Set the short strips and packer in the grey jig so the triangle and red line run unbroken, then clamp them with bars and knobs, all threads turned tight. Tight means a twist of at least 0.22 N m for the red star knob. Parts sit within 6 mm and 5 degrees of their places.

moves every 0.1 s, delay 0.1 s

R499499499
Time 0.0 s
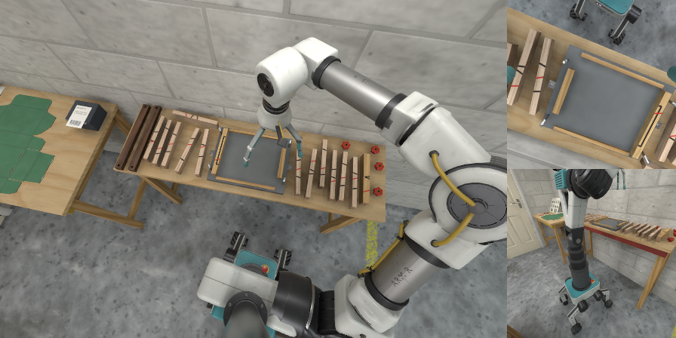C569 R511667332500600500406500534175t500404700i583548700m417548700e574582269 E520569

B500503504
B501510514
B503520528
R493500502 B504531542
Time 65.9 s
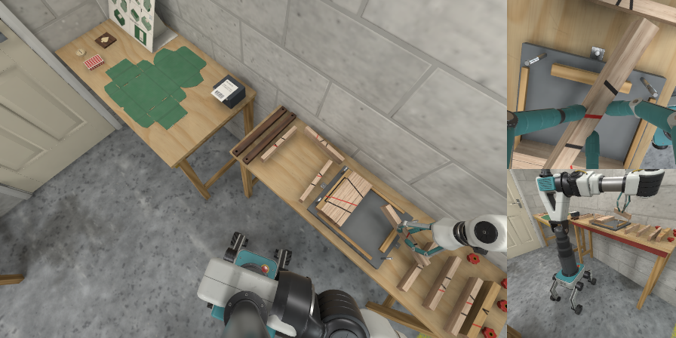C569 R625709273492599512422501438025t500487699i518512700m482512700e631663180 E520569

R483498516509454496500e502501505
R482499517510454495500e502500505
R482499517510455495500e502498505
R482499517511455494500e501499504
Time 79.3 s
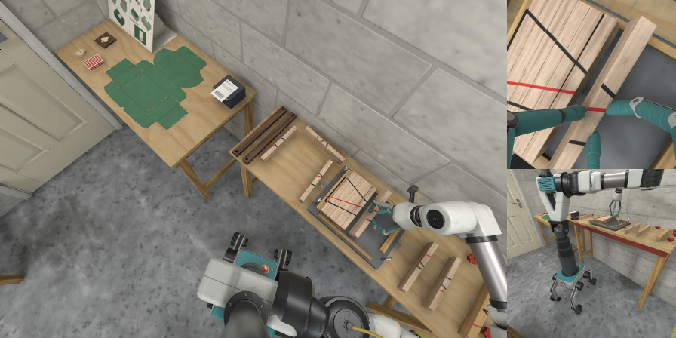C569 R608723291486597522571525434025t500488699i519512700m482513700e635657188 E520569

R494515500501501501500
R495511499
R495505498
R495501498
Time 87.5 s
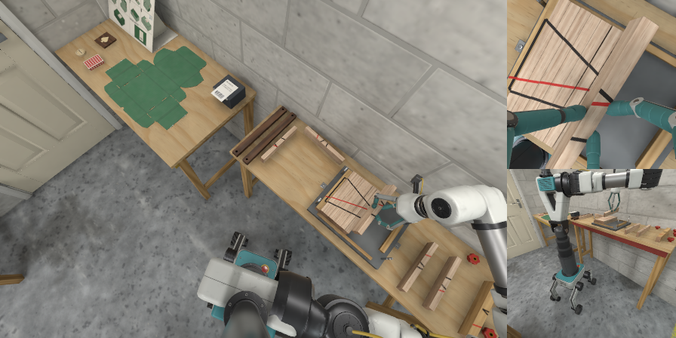C569 R609711290490598518572520434024t500488699i518512700m482513700e636656191 E520569

R509534492501501501500
R502531498
R498519501500500500500
R498508500
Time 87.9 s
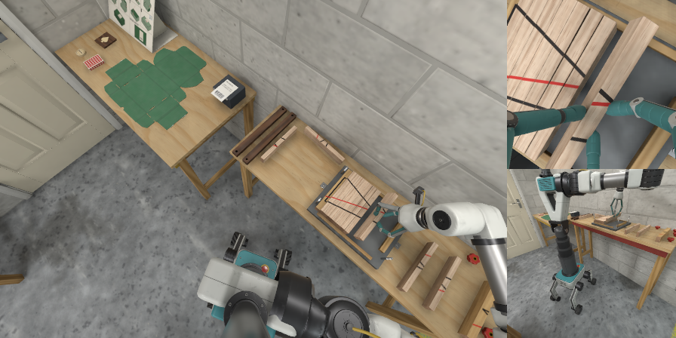C569 R612722288489598519571521433024t500488699i518512700m482513700e634656187 E520569

hold
hold
hold
R497505501501500501500
R496512502
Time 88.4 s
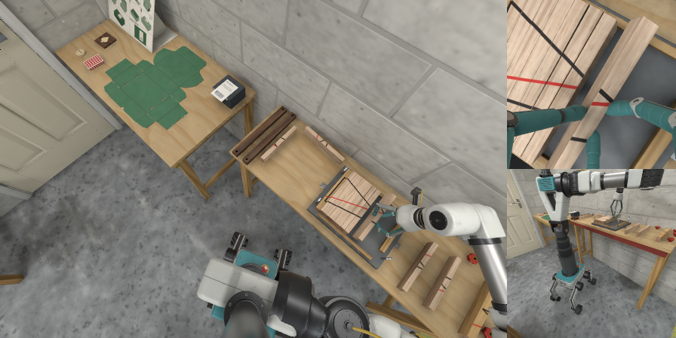C569 R612723288489598519572521433024t500488699i518512700m482513700e634656187 E520569

R495514501501500502500
R495511500
R495506498
R495502497
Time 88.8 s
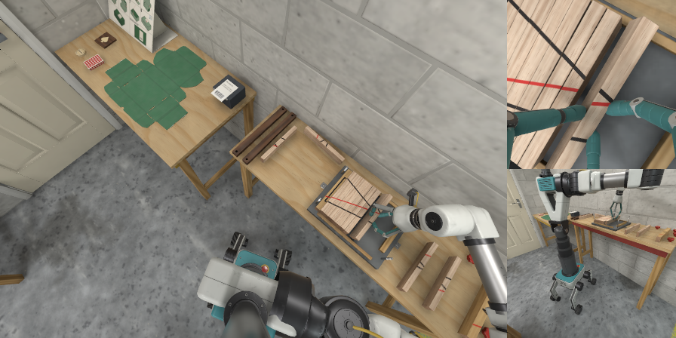C569 R610728288487597520571523434024t500488699i518512700m482513700e634657186 E520569

R497500498499500501500
R499501500498500502500
R500503502497500503500
R500504503496500503500
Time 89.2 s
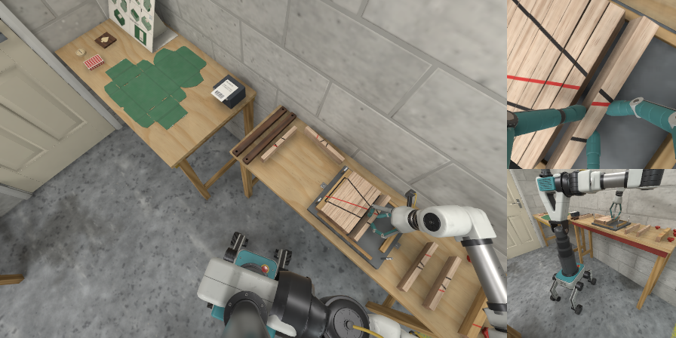C569 R610729288485597519571523433024t500488699i518512700m482513700e635657187 E520569

R499503504
R498502504498500501500
R497500503
R497499502
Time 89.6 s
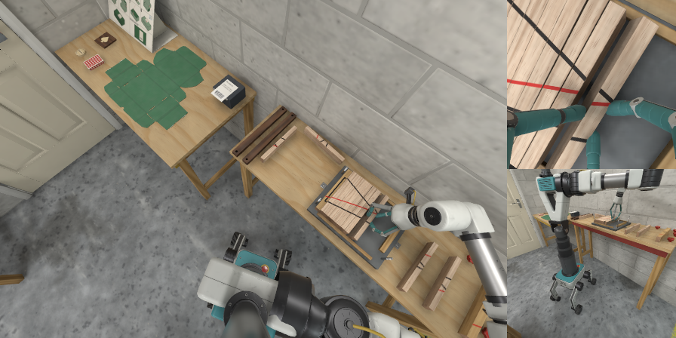C569 R610731289483597515570523432024t500488699i518512700m482513700e635657190 E520569

R497499501
hold
hold
hold
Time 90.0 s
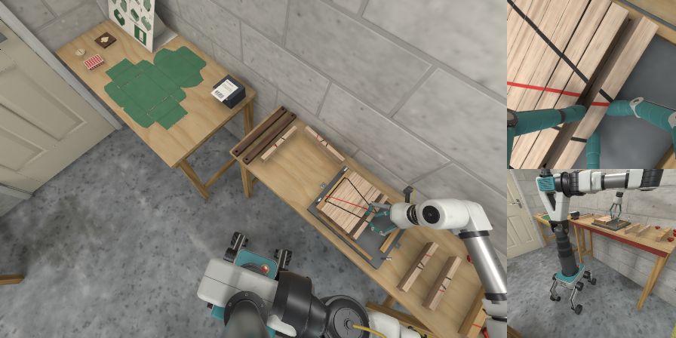C569 R609731290483597515570523432024t500488699i518512700m482513700e636658191 E520569

R499499499t500515495i499499500m500498500
Rt500499500i500500501m500500501
Ri501499500m499500500
R499498499t500497500i501498499m499498499
R499497499t500498500i502499499m498500499
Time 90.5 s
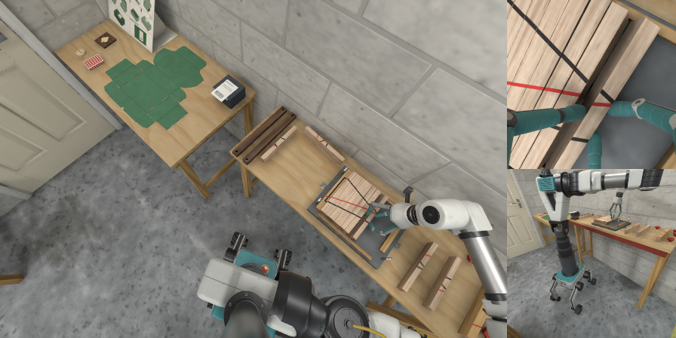C569 R609731290483597515570523432028t500485699i519514700m481515701e636658191 E520569

R499496500t500498500i503500500m497500500
R498493500t500493500i504501500m496500500
R498489501t500493500i503500499m498499499
R497479501i501499499m501498499
